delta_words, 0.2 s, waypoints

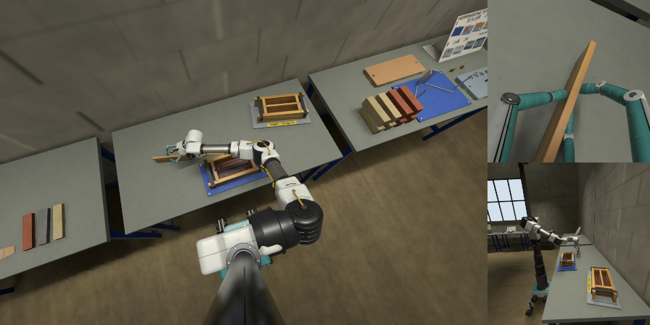R -446 1106 458, -67 74 -5, -7 0 100, 22, tips 0 -8 199, 20 10 199, -19 11 200. Base. Camera 1155, 0 93 36, 100 0 0

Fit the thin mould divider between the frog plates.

R left 1 up 28 near 1 close 15t500516494i496486496m502486497 B500500500
